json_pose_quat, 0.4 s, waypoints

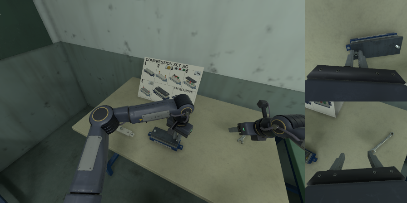R 444 -376 155, 56 5 -83, 9 -100 0, 68. L 445 -102 73, 0 -1 -100, 62 79 0, 13. Base. Camera 57 2 646, 76 4 -65, 5 -100 0
{"right": {"position": [0.444, -0.376, 0.155], "rotation": [0.014, -0.955, -0.042, -0.293], "gripper": 0.068}, "left": {"position": [0.445, -0.102, 0.073], "rotation": [0.001, 0.326, 0.945, -0.003], "gripper": 0.013}, "base": [0.000, 0.000, 0.000]}

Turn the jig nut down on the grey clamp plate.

{"right": {"position": [0.445, -0.376, 0.155]}, "left": {"position": [0.446, -0.101, 0.072], "rotation": [0.000, 0.364, 0.931, -0.002], "gripper": 0.028}}
